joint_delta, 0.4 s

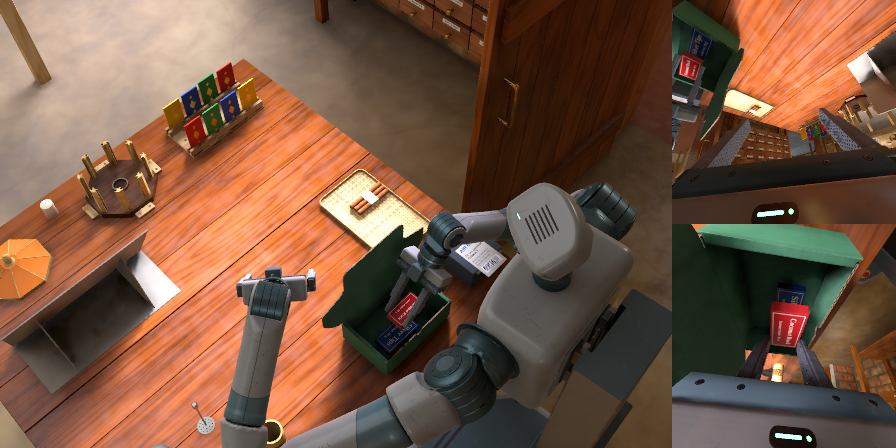R joints 22 25 -50 134 49 -85 -13, 374 33 114, 5 61 -79, -100 8 0, 49. L joints 54 60 -38 132 78 -77 17, 558 228 354, 46 -46 -76, 71 71 0, 128. Torso joints 807. Base. Camera -173 739 1848, 41 -39 -83, -75 -66 -6

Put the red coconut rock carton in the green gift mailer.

R470480466428451560456495 L500500500500500500500500 B500500500
